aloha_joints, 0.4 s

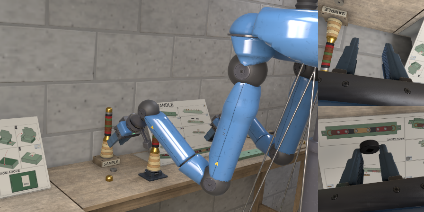R joints 15 5 116 10 -86 -15, 559 -301 115, 59 2 -81, -5 100 -1, 30. L joints 15 4 128 11 -86 -12, 553 301 189, 72 0 -69, 0 100 0, 43. Torso joints 617. Base. Camera -514 1198 622, 68 -71 -20, -71 -70 8
[0.264, 0.065, 2.228, 0.188, -1.502, -0.203, 0.45, 0.255, 0.086, 2.030, 0.174, -1.507, -0.265, 0.32, 0.617, 0.000, 0.000, 0.000]

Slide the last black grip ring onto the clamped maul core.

[0.265, 0.065, 2.227, 0.189, -1.502, -0.203, 0.45, 0.038, 0.119, 2.132, 0.136, -1.635, -0.180, 0.26, 0.617, 0.000, 0.000, 0.000]
